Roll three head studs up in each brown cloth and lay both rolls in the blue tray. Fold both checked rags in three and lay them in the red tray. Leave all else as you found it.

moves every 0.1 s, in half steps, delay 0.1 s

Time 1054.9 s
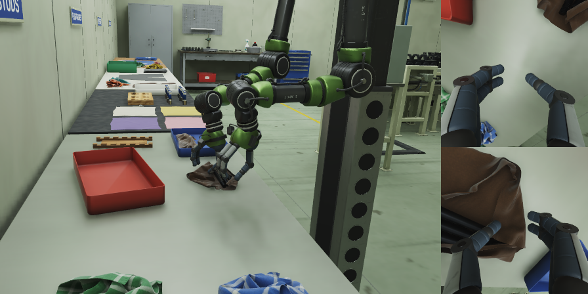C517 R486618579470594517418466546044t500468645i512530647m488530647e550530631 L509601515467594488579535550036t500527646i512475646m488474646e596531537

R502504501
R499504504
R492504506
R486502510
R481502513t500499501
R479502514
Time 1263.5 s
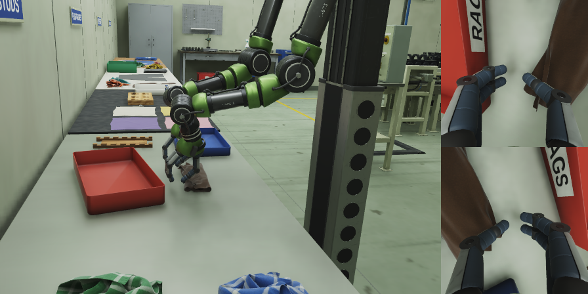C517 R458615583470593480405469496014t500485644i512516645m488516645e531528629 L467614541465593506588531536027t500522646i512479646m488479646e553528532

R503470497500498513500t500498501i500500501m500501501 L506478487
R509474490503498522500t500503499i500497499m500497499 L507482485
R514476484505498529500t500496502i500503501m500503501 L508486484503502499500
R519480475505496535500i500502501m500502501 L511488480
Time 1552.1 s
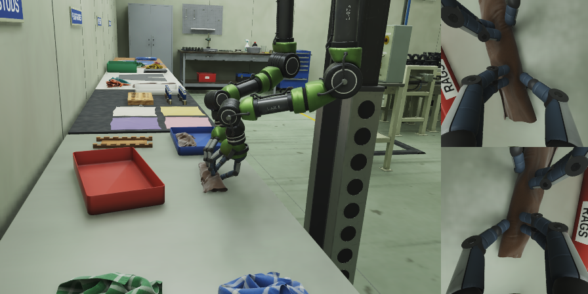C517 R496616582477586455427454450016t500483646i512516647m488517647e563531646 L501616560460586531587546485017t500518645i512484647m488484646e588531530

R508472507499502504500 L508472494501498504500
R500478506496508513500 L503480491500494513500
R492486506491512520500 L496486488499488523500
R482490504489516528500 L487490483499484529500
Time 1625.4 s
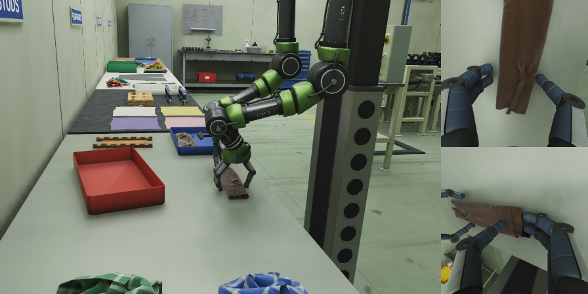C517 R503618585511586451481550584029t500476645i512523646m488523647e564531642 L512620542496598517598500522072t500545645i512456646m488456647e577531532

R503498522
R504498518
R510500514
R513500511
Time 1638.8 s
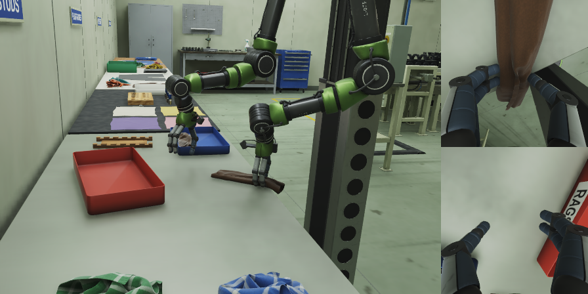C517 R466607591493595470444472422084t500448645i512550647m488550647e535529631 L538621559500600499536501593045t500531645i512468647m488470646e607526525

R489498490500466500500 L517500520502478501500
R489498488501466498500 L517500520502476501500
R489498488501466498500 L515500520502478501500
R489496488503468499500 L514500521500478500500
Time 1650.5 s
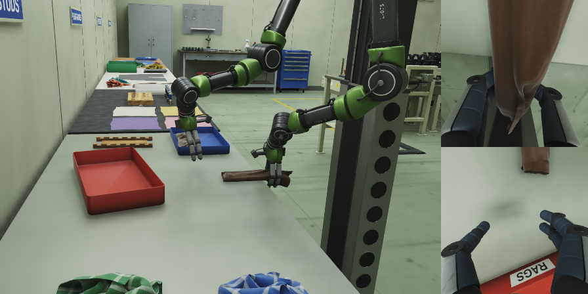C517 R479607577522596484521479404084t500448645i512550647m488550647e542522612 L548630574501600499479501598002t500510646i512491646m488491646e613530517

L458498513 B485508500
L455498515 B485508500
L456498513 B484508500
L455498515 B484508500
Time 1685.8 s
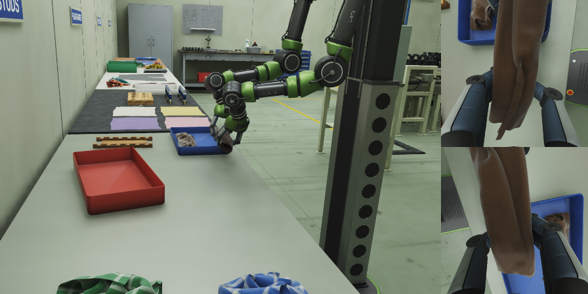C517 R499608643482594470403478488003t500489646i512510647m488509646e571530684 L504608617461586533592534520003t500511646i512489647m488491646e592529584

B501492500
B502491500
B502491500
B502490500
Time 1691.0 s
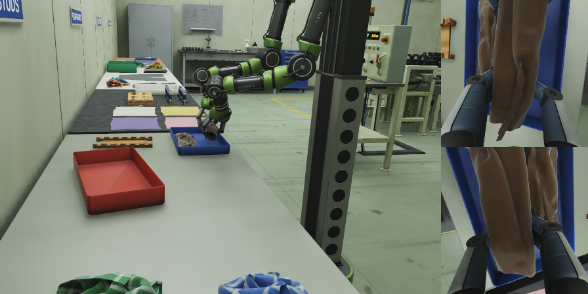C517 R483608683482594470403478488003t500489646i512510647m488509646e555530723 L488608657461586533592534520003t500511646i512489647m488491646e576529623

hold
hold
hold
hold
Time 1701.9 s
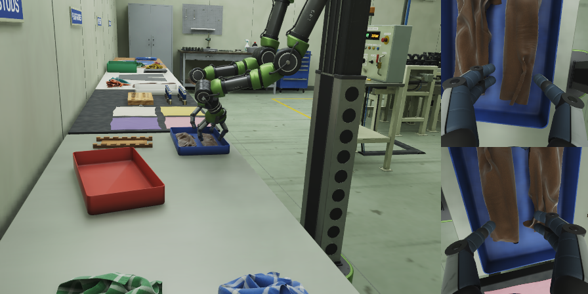C517 R479608688486596475405480478064t500459645i512540647m488541646e551529722 L490611656482592535597511521064t500541645i512460646m488460646e563526624

R465494537509494518500 L504470482492500512500
R463498541510494516500 L502472482492498512500
R461500542511496516500 L502478480492498510500
R463500542511496516500 L501480477491498510500
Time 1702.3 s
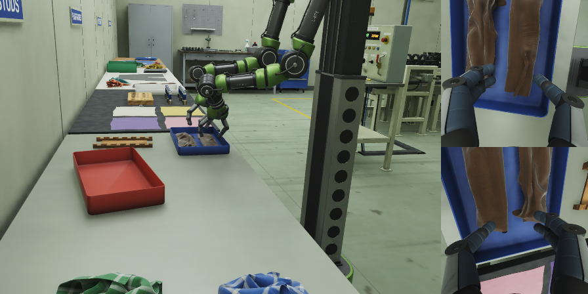C517 R473606694477595479408472474064t500459645i512540647m488541646e552529723 L490607654476592531596518521064t500541645i512460646m488460646e569528623

R465500541511496516500 L502482475491498508500
R474502535512496515500 L502482475491498508500
R480502527510496514500 L500482475492498506500
R490506518 L501484473492498506500
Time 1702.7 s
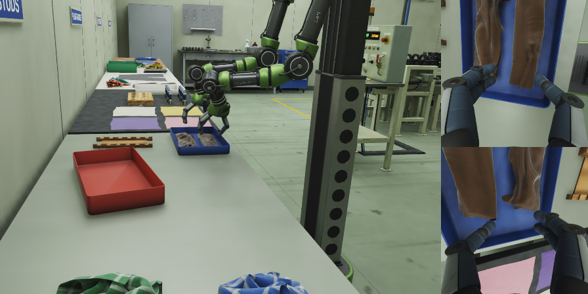C517 R467607700469594484411466470064t500459645i512540647m488541646e551529724 L490604650472592526595523521064t500541645i512460646m488460646e573529622

R494512511504498508500 L499486470490498505500
R498520506503500503500 L498488468490498505500
R501526504 L498490468490498505500
R501526503 L499492472492498506500
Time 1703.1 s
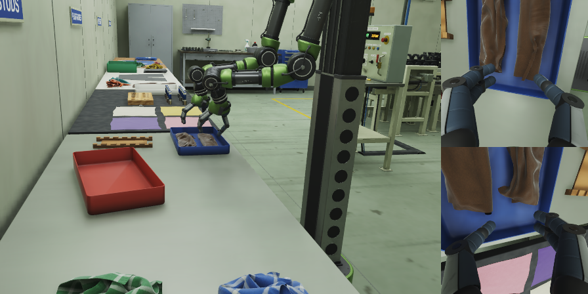C517 R466609703466593486413463468064t500459645i512540647m488540646e551529724 L489602645468592521594527521064t500541645i512460646m488460646e575529622

R502524501 L499496477
R502516501
L501498492
hold
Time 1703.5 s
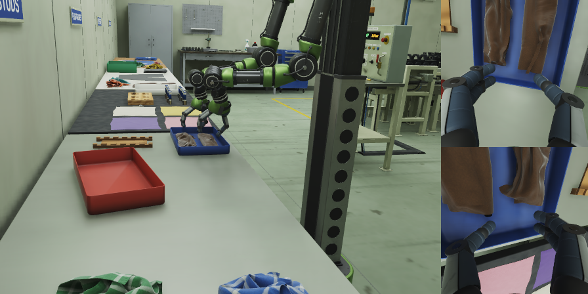C517 R465613703466593487413463468064t500459645i512540647m488540646e550529723 L489601641466592518593530521064t500541645i512460646m488460646e576530621

hold
hold
R504502501
R504506501
R506512500
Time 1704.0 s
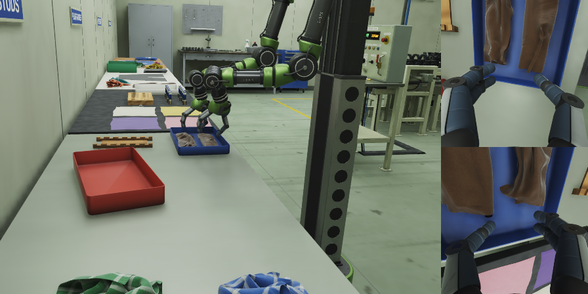C517 R466613703465593487413463468064t500459645i512540647m488540646e550529723 L489601641466592518593530521064t500541645i512460646m488460646e577530621

R506514500499500502500
R506514500
hold
R505504497
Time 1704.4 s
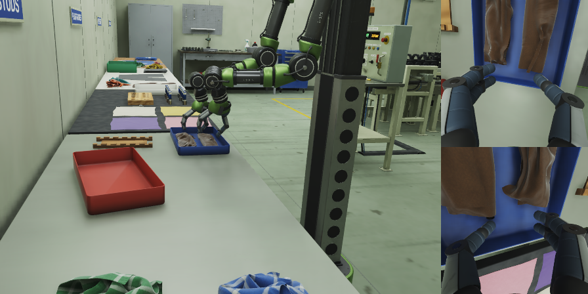C517 R466616703465593487413462468064t500459645i512540647m488540646e550529723 L489601641466592518593530521064t500541645i512460646m488460646e576530621

R505502497502500501500
R506500496
R504500493
R505498491
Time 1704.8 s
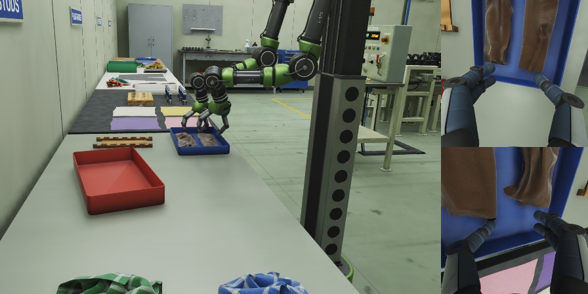C517 R467616703465593487413462468064t500459645i512540647m488541646e550529723 L489601641466592518593530521064t500541645i512460646m488460646e576530621

R506498489
R506498487
R505498485
R505498485
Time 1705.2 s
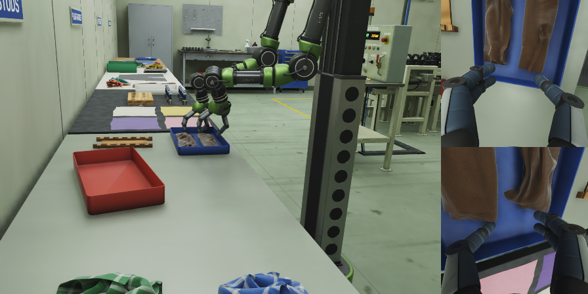C517 R467616701465593487413462468064t500459645i512540647m488540646e551529723 L489601641466592518593530521064t500541645i512460646m488460646e576530621

R504498482
R504498480
R504498480t500500501
R504498482
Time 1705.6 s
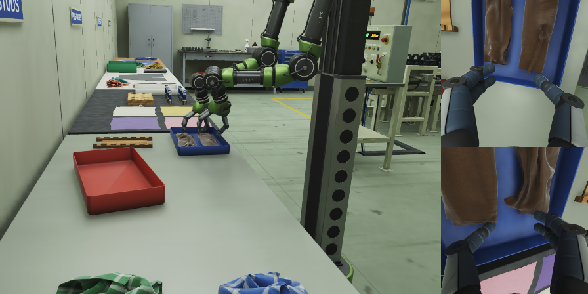C517 R468616698465593487413462468064t500459645i512540647m488540646e551529722 L489601641466592518593530521064t500541645i512460646m488460646e576530621

R502500486
R503500491
hold
hold
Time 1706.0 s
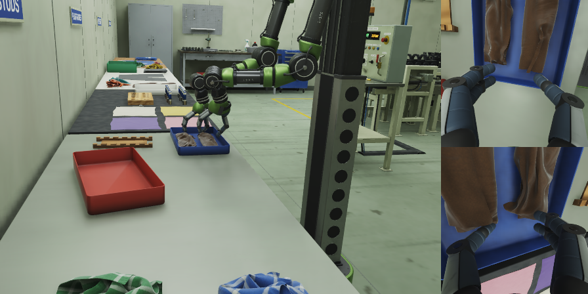C517 R468616697465593487413462468064t500459646i512540647m488540646e550529722 L489601641466592518593530521064t500541645i512460646m488460646e576530621

Rt500500499
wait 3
R501498504
R499498508
R499498516
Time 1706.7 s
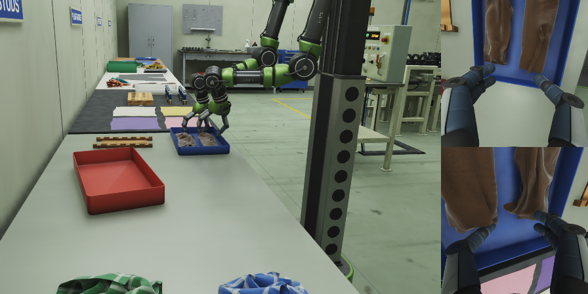C517 R468616697465593487413462468064t500459645i512540647m488541646e550529722 L489601641466592518593530521064t500541645i512460646m488460646e576530621

R498498520498500499500
R498498520
R499496516497500501500
R500486513497500501500
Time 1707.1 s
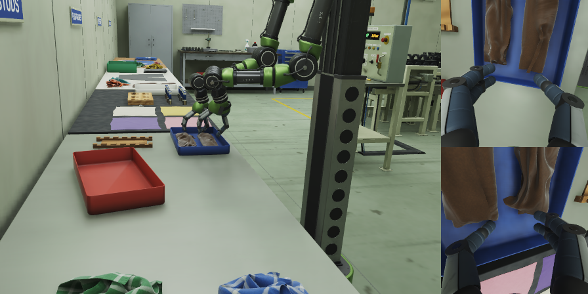C517 R467616699465593487413462468064t500459645i512540647m488540646e550529722 L489601641466592518593530521064t500541645i512460646m488460646e576530621

R501474511495502503500
R499460508495504503500
R501450504494504504500
R502446501492506506500
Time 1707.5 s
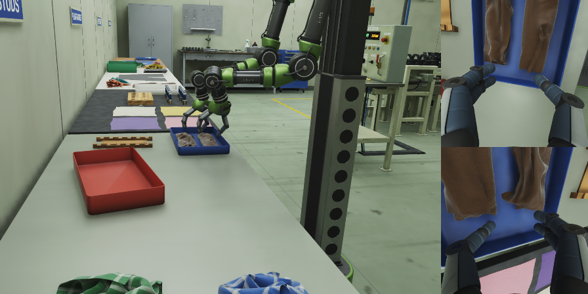C517 R467611701463592485413460470064t500459645i512540647m488540646e553529724 L489601641466592518593530521064t500541645i512460646m488460646e576530621

R506444494490506505500
R511444485489510507500
R514444475489510507500
R516450471489510507500
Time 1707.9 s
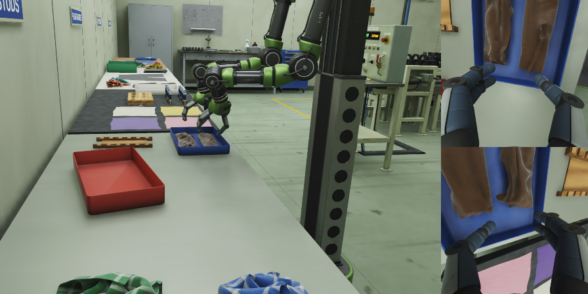C517 R468603699460590481413456476064t500459645i512540647m488540646e558530725 L489601641466592518593530521064t500541645i512460646m488460646e576530621

R513458473492508506500
R511472480
R506484489497502503500
hold
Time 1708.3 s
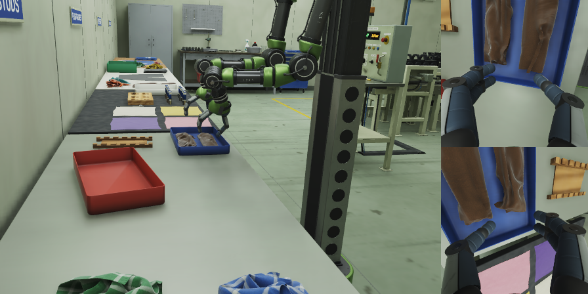C517 R469597696457588480414453481064t500459645i512540647m488540646e561531726 L489601641466592518593530521064t500541645i512460646m488460646e576530621

hold
hold
R506496487496498501500t500496500i500504500m500504500 L502492486499500504500t500504500i500496500m500495500
R509490472489494501500t500487500i500513500m500512500 L501486471499500508500t500512500i500487500m500487500
R516482446483490501500t500480500i500520500m500520500 L500476448500502513500t500520500i500480500m500480500
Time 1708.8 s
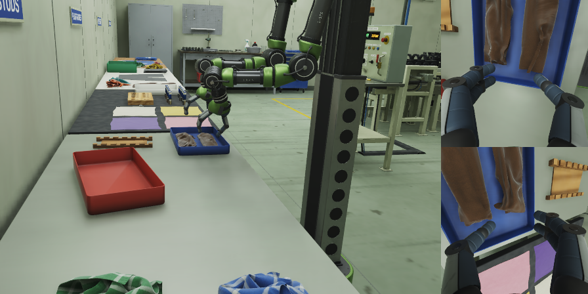C517 R469597695456587478414452481068t500457645i512542647m488542647e562531726 L489601640466592518593531521068t500543645i512458647m488458647e577530621

R519476428477486501500t500479501i500520500m500520500 L500468430499502515500t500523500i500480500m500480500
R524474415472484501500t500485500i500517499m500516500 L501464420501502517500i500484500m500484500
R525472411470484501500t500491499 L498462415500502519500i500490500m500490500
R524472409470484501500t500496500m500505500 L499462413500502519500t500503500
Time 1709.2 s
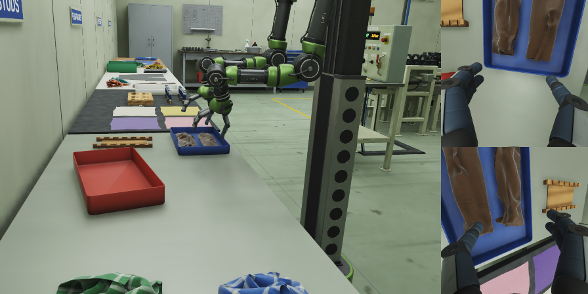C517 R472594684458584465416450481114t500434646i512565647m488565647e563531726 L488596630459589519590538520115t500567645i512435647m488435647e582530619

R524470409470484501500t500498500 L500462411500502519500
R524470409470482501500 L500460411500502519500
R523472411470482501500 L499462413498502518500
R521476423472484501500 L499466426499502516500
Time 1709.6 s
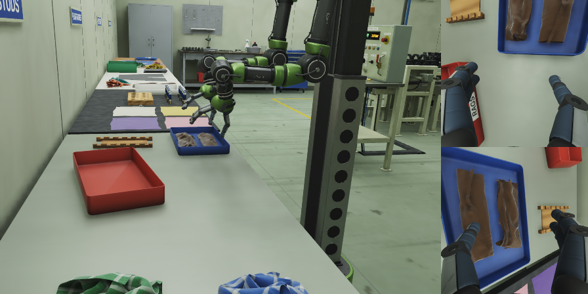C517 R475590671461578451417447482120t500431646i512568646m488568647e563531725 L488591618451585520587546519120t500569645i512432647m488432647e585531619

R516480438479488501500 L499474441498500514500
R513486462 L500482462
hold
R504496493496498501500 L502496494499500502500
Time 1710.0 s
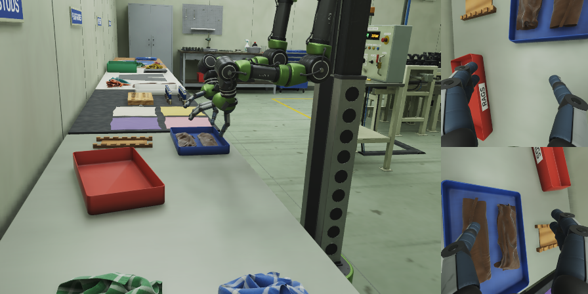C517 R478586660465571439419444482120t500431646i512568646m488568647e563531725 L487586607445581519583552518120t500569645i512432647m488432647e586531618

hold
L502498501
hold
hold
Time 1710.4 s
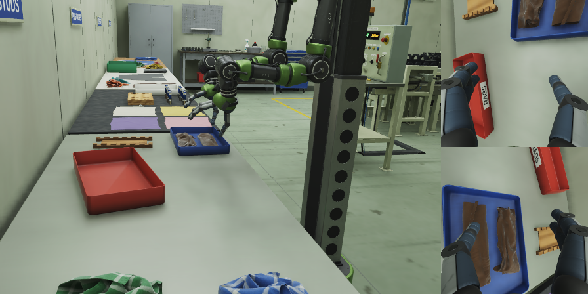C517 R478586659465570438419444483120t500431646i512568646m488568647e563531725 L487586607444581519583553518120t500569645i512432647m488432647e587531618

B500502500
B500507500
B501512500
B501517500
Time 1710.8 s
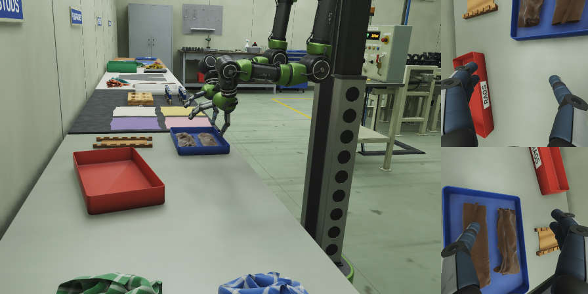C517 R479586657465570437419444483120t500431646i512568646m488568647e563531722 L488586605444581519583553518120t500569645i512432647m488432647e587531615

B501522500
B502527500
B502532500
B502536500
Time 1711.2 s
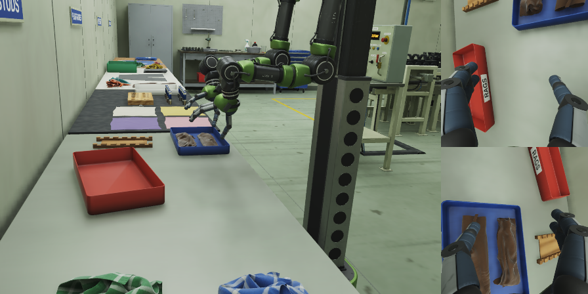C517 R480586646465570438419444483120t500431646i512568646m488568647e565531712 L489586594444581519583553518120t500569645i512432647m488432647e589531605

B502540500
B503544500
B503548500
B503552499
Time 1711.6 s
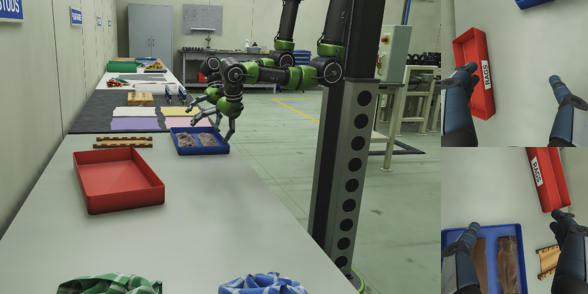C517 R483586631465570438419444483120t500431646i512568646m488568647e567531699 L492586578444581519583553518120t500569645i512432647m488432647e591531592

B503555499
B503559500
B504562500
B504564500
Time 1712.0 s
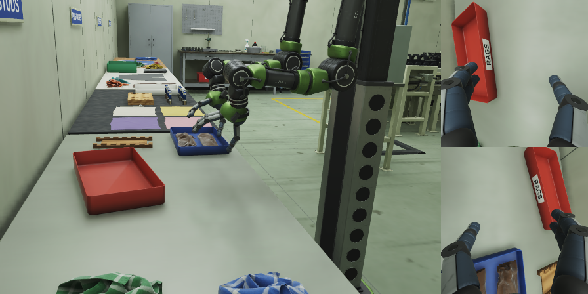C517 R487586604465570438419444483120t500431646i512568646m488568647e571531669 L496586551444581519583553518120t500569645i512432647m488432647e595531562

B504566500
B504568500
B504569500
B504570500
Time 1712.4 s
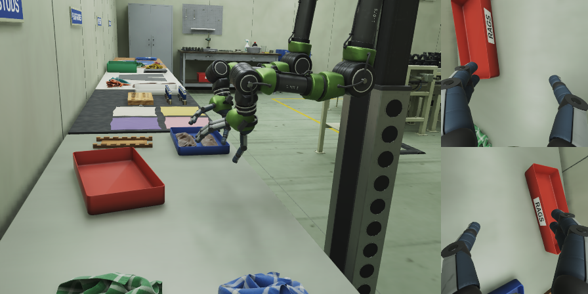C517 R490586579465570438419444483120t500431646i512568646m488568647e575531648 L499586527444581519583553518120t500569645i512432647m488432647e598531542

B504572500
B505573499
B504573499
B504572500
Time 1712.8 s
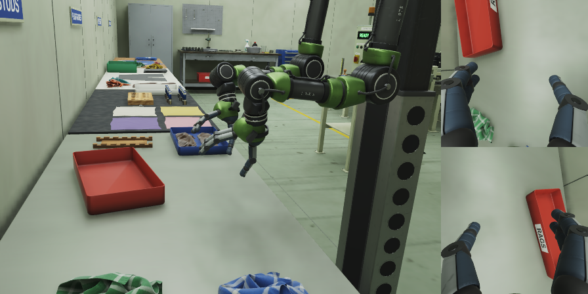C517 R495586549465570438419444483120t500431646i512568646m488568647e579531619 L504586497444581519583553518120t500569645i512432647m488432647e603531512

B504571500
B504571500
B504570500
B504568500
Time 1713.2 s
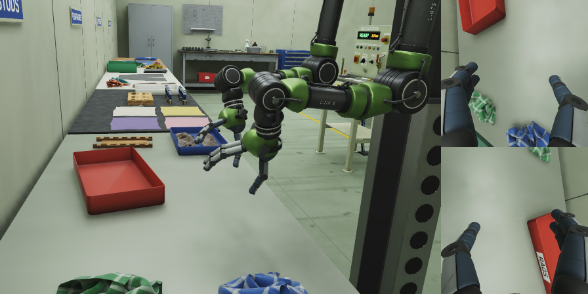C517 R500586516465570438419444483120t500431646i512568646m488568647e585531581 L509586463444581519583553518120t500569645i512432647m488432647e608531474

B504566500
B504564500
B504561500
B504558499
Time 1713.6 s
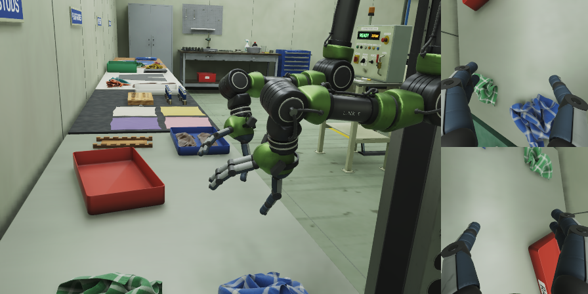C517 R504586492465570438419444483120t500431646i512568646m488568647e588531561 L513586439444581520583553518120t500569645i512432647m488432647e611531454

B503555499
B503552500
B503548500
B503544500
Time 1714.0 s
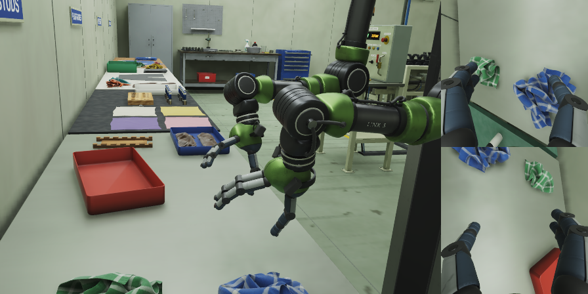C517 R508586467465570438419444483120t500431646i512568646m488568647e592531533 L516586414444581520583553518120t500569645i512432647m488432647e616531426

B502540500
B502536500
B502531500
B501526500
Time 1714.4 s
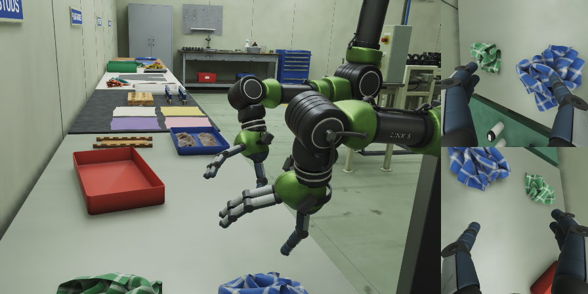C517 R510586453465570438419444483120t500431646i512568646m488568647e594531520 L518586400444581520583553518120t500569645i512432647m488432647e617531413

B501522500
B501517500
B501512500
B500507500
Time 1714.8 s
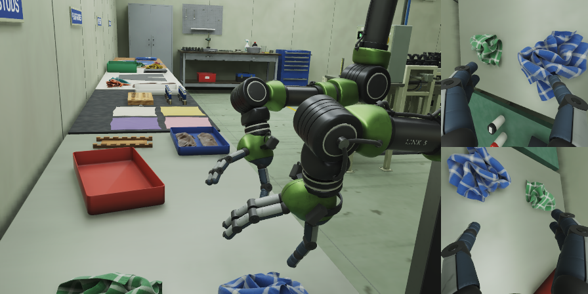C517 R511586444465570438419444483120t500431646i512568646m488568647e596531510 L520586392444581520583553518120t500569645i512432647m488432647e619531403

hold
hold
hold
hold
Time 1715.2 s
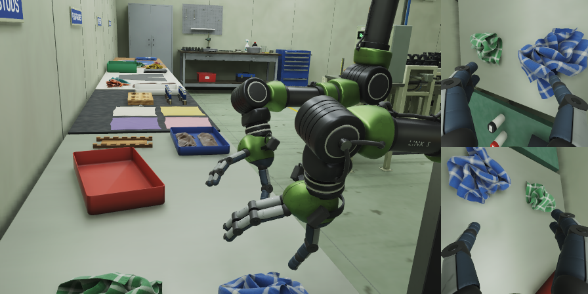C517 R511586443465570438419444483120t500431646i512568646m488568647e596531509 L520586391444581520583553518120t500569645i512432647m488432647e619531402

hold
hold
L501504496499504497500t500493500i500506500m500506500
L502510494496508494500t500488500i500511500m500511500
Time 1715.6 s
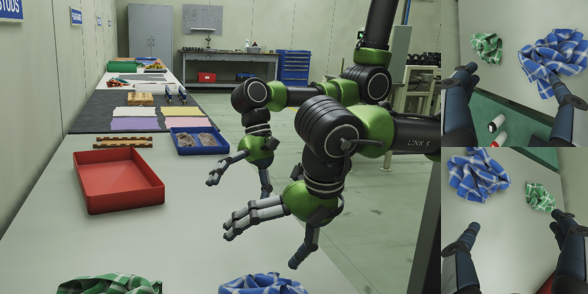C517 R511586444465570438419444483120t500431646i512568646m488568647e596531509 L520586391444581520583553518120t500569645i512432647m488432647e619531402

L501520490493516489500t500488500i500511500m500511500
L500526487492522485500t500489500i500510500m500510500
L501532484491526482500t500488500i500511500m500511500
L501534484489526482500t500488500i500511500m500511500
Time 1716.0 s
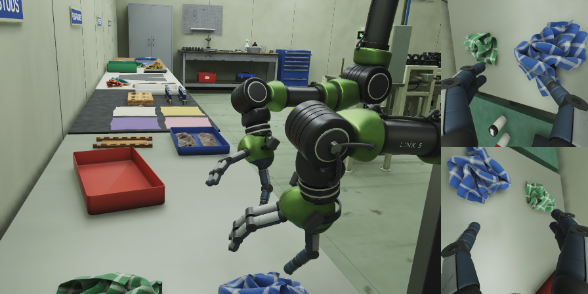C517 R511586444465570438419444483120t500431646i512568646m488568647e596531509 L520589390451584521587549509092t500554646i512445647m488445647e616531401

L502536482489526482500t500489500i500511500m500511500
L499534483489526482500t500495500i500511500m500511500
L501536484490528480500t500495500i500504500m500504500
L499534483488528479500t500496500i500505500m500505500
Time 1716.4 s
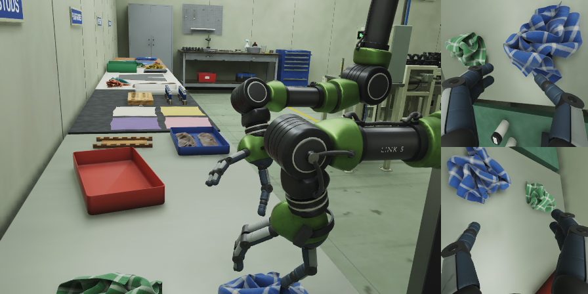C517 R511586444465570438419444483120t500431646i512568646m488568647e596531509 L520596386464590523592539492066t500542646i512459647m488459647e607529399

L499536483487528481500t500494499i500504499m500504499
L499534483489526482500t500498500i500503500m500503500
L501530485490522484500i500501500m500501500
L502522488492518487500
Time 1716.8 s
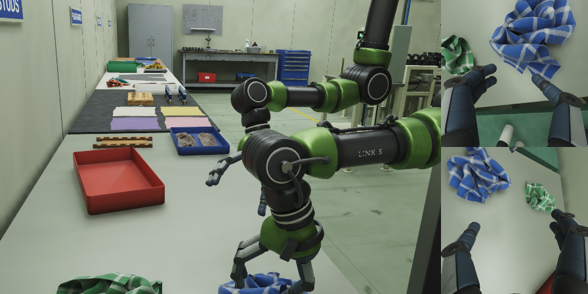C517 R511586444465570438419444483120t500431646i512568646m488568647e596531509 L520601384477595522593528476059t500539645i512462647m488462647e599527397

L503514492494512492500
L503506497
hold
hold
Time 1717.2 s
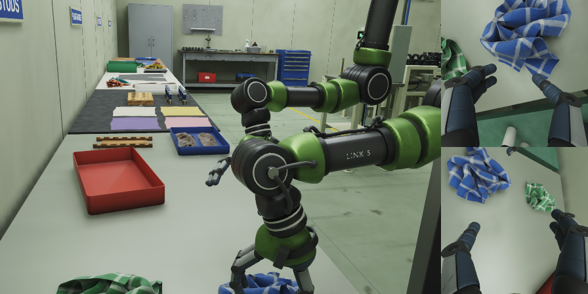C517 R511586444465570438419444483120t500431646i512568646m488568647e596531509 L520603383481596521593524471060t500539646i512462647m488462647e596526397

hold
L499500504498504499500t500492500i500509500m500509500
L494500504496510501500t500488500i500512500m500512500
L489500507492520499500t500488500i500512500m500512500
L484502510487526500500t500498500i500501500m500501500
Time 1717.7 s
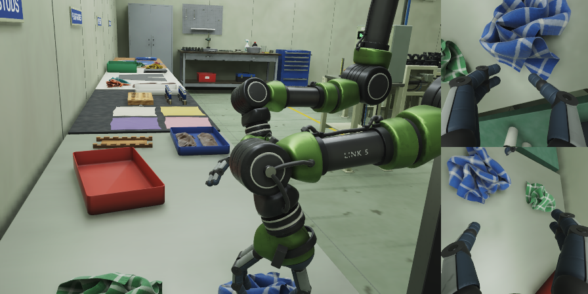C517 R511586444465570438419444483120t500431646i512568646m488568647e596531509 L519604383482596520591524466039t500529646i512472647m488472647e595526397

L482502511485530499500t500493498i500506499m500506499
L481502513485532499500t500496500i500504500m500504500
L481502513485532499500t500495500i500505500m500505500
L481502513485532499500t500497499i500503499m500503499
